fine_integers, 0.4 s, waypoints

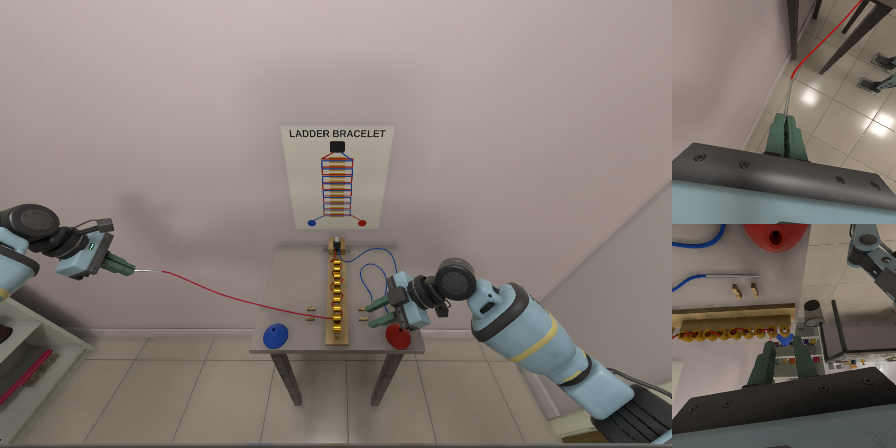R 404 -87 110, 0 70 -71, -99 -12 -12, 25. L 515 554 145, 23 -24 -94, -95 -26 -17, 3. Base. Head 0 40. Camera 137 0 621, 77 0 -64, 0 -100 0
40432,-8714,11013,-18887,15862,6542,2546,51459,55401,14550,24017,-18821,5208,343,0,0,0,1,6991

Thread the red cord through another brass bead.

40397,-8688,10987,-18867,15944,6561,2546,50379,52313,14545,24639,-17360,4758,43,-11,-10,-2,-30,6999
